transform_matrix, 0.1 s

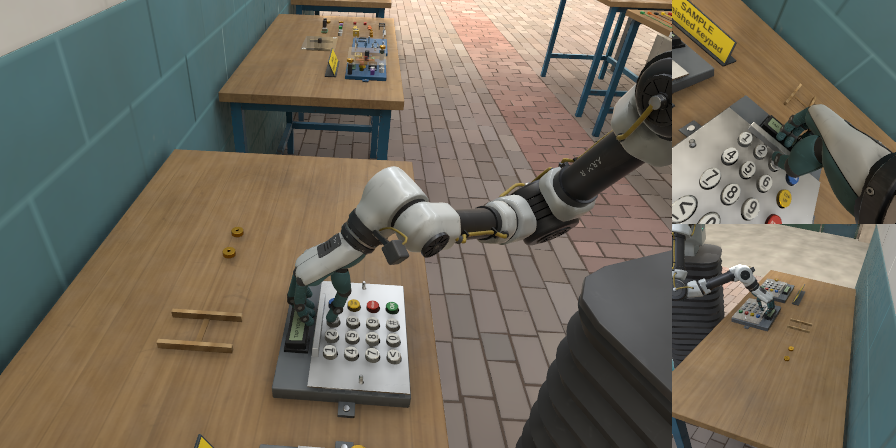R 408 -332 56, 4 9 -100, 98 -20 2, 17, tips 16 30 124, 22 64 125, 4 60 124, -13 60 122, -28 62 109. Base. Camera 566 179 608, -27 -77 -58, -95 32 2
matrix: 0.199 0.979 0.038 0.408 0.975 -0.202 0.089 -0.332 0.095 0.019 -0.995 0.056; gripper: 0.017; thumb: 0.016 0.030 0.124; index: 0.022 0.064 0.125; middle: 0.004 0.060 0.124; ring: -0.013 0.060 0.122; little: -0.028 0.062 0.109
base: 0.000 0.000 0.000

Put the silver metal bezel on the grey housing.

matrix: 0.199 0.979 0.038 0.408 0.975 -0.201 0.090 -0.331 0.096 0.019 -0.995 0.064; gripper: 0.024; thumb: 0.015 0.028 0.124; index: 0.021 0.065 0.126; middle: 0.004 0.069 0.125; ring: -0.012 0.064 0.121; little: -0.028 0.067 0.109
